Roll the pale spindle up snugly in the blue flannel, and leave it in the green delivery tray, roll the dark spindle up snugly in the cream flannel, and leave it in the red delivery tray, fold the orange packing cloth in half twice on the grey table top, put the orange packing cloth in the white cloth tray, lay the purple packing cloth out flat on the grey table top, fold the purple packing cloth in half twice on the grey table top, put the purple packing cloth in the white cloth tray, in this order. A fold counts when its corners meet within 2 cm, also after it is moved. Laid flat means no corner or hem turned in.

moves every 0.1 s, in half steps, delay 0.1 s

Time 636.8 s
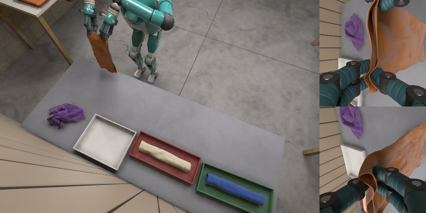C566 R395691463492573432531567567000t500492647i512506648m488508649e348681543 L419689451453572449531567567000t500506646i512494648m488494648e515675470

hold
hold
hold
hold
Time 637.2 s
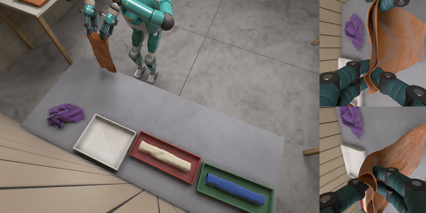C566 R395691463492573432531567567000t500492647i512506648m488508649e348681543 L419689451453572449531567567000t500506646i512494648m488494648e515675470

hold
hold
R504500508 L503500505
R506500515 L507500513
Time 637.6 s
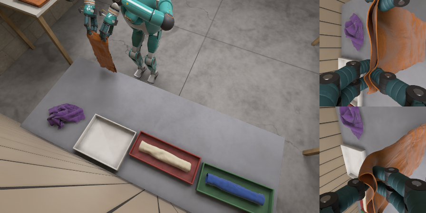C566 R395691463492573432531567567000t500492647i512506648m488508649e348681543 L419689451453572449531567567000t500506646i512494648m488494648e515675470

R510502523 L511502522
R515504530499500502500 L515504530
R516506534 L515506533499500502500
R514510534499502502500 L515508533
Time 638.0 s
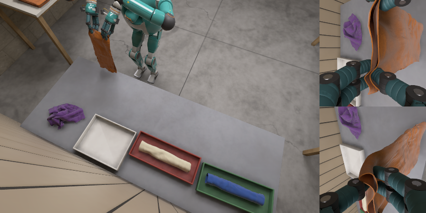C566 R398691467491572431531567567000t500492647i512506648m488508649e347681544 L421690455453572449531567567000t500506646i512494648m488494648e516675470

R512514530497500503500 L513512528497500500500
R510516523497500503500 L510516523497500500500
R506520515 L507520516497500500500
R504526508497500500500 L505526509497500500500
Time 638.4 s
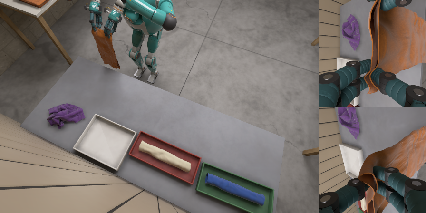C566 R401694474490571430530569566000t500492647i512506648m488508649e346682545 L424692462453571448530569566000t500506646i512494648m488494648e519675470

R503536505 L503536505497500500500
R502542504497500500500 L502542504497500503500
R500536503497500500500 L502536504e513514497
R500526500 L502528501499500502500
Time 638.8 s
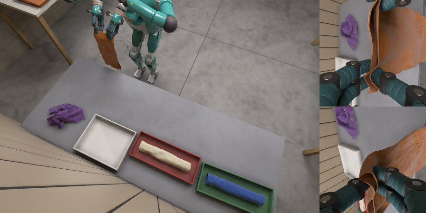C566 R401701475490569429530571564000t500492647i512506648m488508649e344686546 L425699463452569446530571564000t500506646i512494648m488494648e520679470

R497514495499500502500 L497514495
R493508487 L493508484501500498500
R487504474503500500500 L487504474
R484502466 L485504467
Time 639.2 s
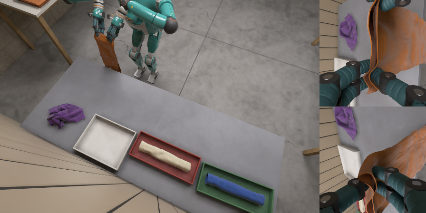C566 R401705475489568428529572563000t500492647i512506648m488508649e343688546 L424703463452568446529571564000t500506646i512494648m488494648e521680469

R483502461501500498500 L482502462501500498500
R481502459501500498500 L480502458
R481500459 L480502458503500500500
R481500459501500498500 L481502459
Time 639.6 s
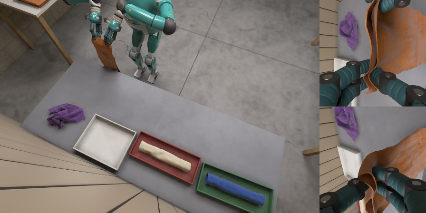C566 R397705466490570429530570565000t500492647i512506648m488508649e344689545 L420704454453570446530570565000t500506646i512494648m488494648e518682469

R485502462503500500500 L483502463503500500500
R485504465503500500500 L484504466
R485504467503500497500 L484504466503502497500
R484504469503500497500 L484506469504502498500e487498500
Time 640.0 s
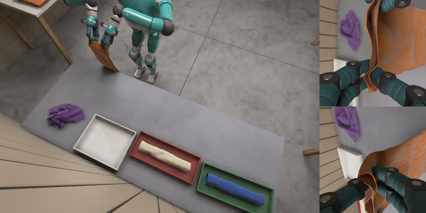C566 R394706459490571431530569566000t500492647i512506648m488508649e346690543 L417704447453571448530568566000t500506646i512494648m488494648e515684468

R491502480 L492502481
L498500493
hold
hold
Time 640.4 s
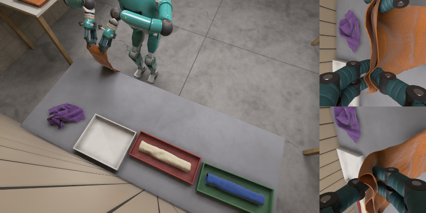C566 R391707453491572432531567567000t500492647i512506648m488508649e347690542 L415705441453573450531567567000t500506646i512494648m488494648e514683468

R493504487 L494504488501500498500
R487508472503500500500 L487506474
R485510467506500499500 L484510466504500498500
R485508467504500498500 L484510466504500498500
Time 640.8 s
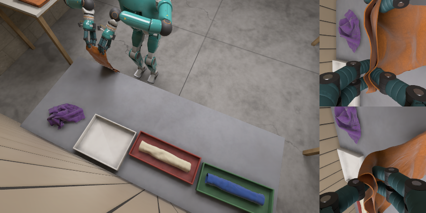C566 R390707451491573432531567568000t500492647i512506648m488508649e348691541 L413706439454573450532566568000t500506646i512494648m488494648e512684468

R487508469504500498500 L485510470504500498500
R485510470504500498500 L487510472
R487512472 L487512472503500500500
R487516472503500497500 L487516472504500498500
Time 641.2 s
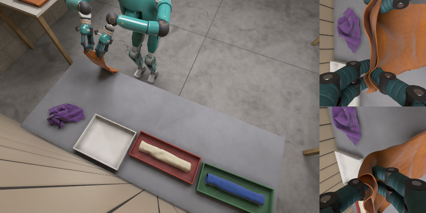C566 R386709444492575435532564570000t500492647i512506648m488508649e350691538 L410708432455575452533564570000t500506646i512494648m488494648e508685468

R487518472 L487518472
R487520472504500498500 L486520473503500500500
R489522473 L487522474504500498500
R489522473503500500500 L487524474
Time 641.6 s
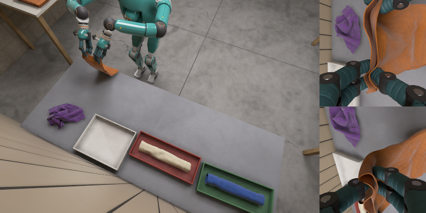C566 R384713438493577437533562572000t500492647i512506648m488508649e353693536 L407712426455577454533562571000t500506646i512494648m488494648e503687468

R487526474504500498500 L487526474501500498500
R489526476 L487526474504500498500
R489526476501502498500 L489524476
R489524476503502500500 L488524477503500500500
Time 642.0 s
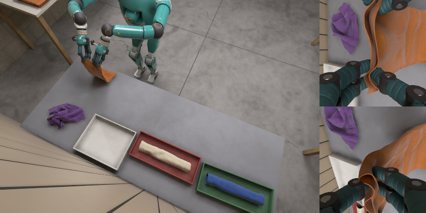C566 R381719432494579439534560573000t500492647i512506648m488507648e356695533 L405717420457579457534559573000t500506646i512494648m488494648e499690468

R489524476504500498500 L489524476503498500500
R492524475 L490526477
R489526476501500498500 L490526477503500497500
R490526477501500498500 L489526478
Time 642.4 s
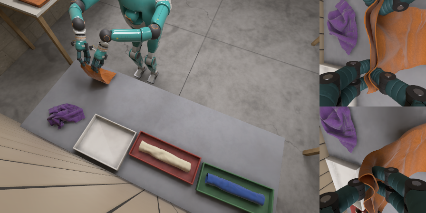C566 R379724427495580440534557574000t500492647i512506648m488507648e360696530 L402723415457580458534557575000t500506646i512494648m488494648e494692469

R489526478503500500500 L489526478503500500500
R491528480503500500500 L491528480503500500500
R492524481 L489524481
R493522484501500498500 L493522484501500498500
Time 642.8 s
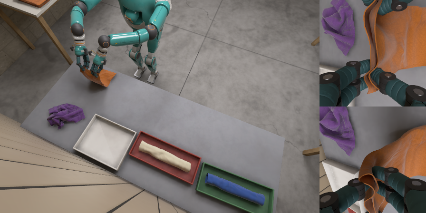C566 R376730422495581442535556575000t500492647i512506648m488507648e365698527 L400729410458582460535555576000t500506646i512494648m488494648e488695470

R494516488501500498500 L493516489
R496510492 L496510492
R498504496 L498506496
hold
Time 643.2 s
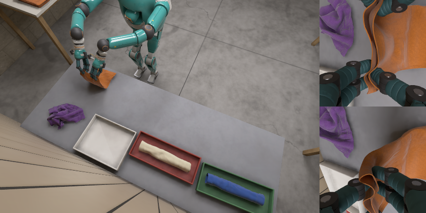C566 R375734420496582443535555576000t500492647i512506648m488507648e368699525 L399733408459582461535554576000t500506646i512494648m488494648e484696472

L500500500
hold
R500502500
R499504504 L499502504
R499506507 L498506509
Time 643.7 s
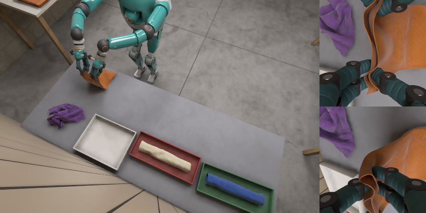C566 R375734419496582443535555576000t500492647i512506648m488507648e368699525 L399733408459582460535554576000t500506646i512494648m488494648e484696472

R497510513 L500510513499500502500e516500493
R496514517499500502500 L499512517
R498518522497500500500 L498516522497500500500
R501518521497500500500e468512523 L500516523496500502500
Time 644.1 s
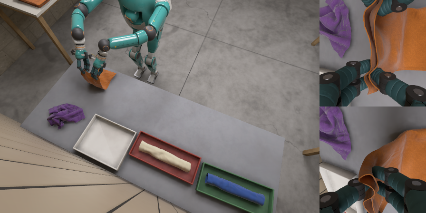C566 R375737422495581442535556575000t500492647i512506648m488507648e364701528 L398735411458581460535555576000t500506646i512494648m488494648e487697471

R504520524496500502500 L504520524496500502500
R508520522496500502500 L510520523495500503500
R508520522494500501500 L511520522495500503500
R508520522493500502500 L511520522495500503500
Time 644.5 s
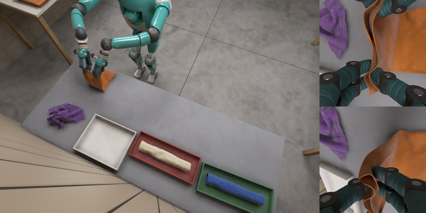C566 R376741427495579440534558574000t500492647i512506648m488507648e357705532 L399739416457579456534559573000t500506646i512494648m488494648e493699469

R510520523495500503500 L510520523495500503500
R511522522495500503500 L511522522493500502500
R511522522493500502500 L511520522493500502500
R510520523493500502500 L512522523495500503500
